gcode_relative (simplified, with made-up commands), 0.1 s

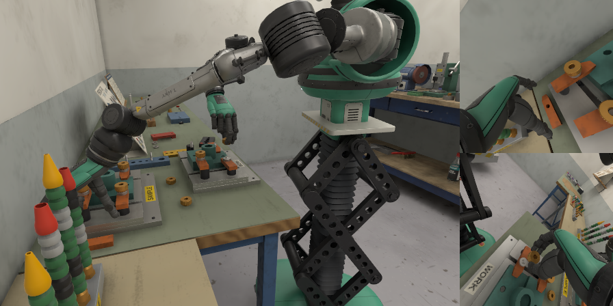R 355 56 133, 0 0 -100, -34 94 0, 23, tips 16 28 124, 24 66 125, 6 67 125, -10 43 56, -22 42 51. L 662 383 71, 0 0 -100, -96 -27 0, 96, tips 15 12 123, 24 -106 124, 6 -106 125, -10 -40 66, -22 -39 59. Base. Camera 389 890 381, -5 -94 -33, -100 5 -1

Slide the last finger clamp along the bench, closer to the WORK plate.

T1 G91 G1 X0.0 Y0.0 Z0.0 A0.0 B0.0 C0.0 S8.2
T2 G91 G1 X-0.2 Y0.3 Z-3.5
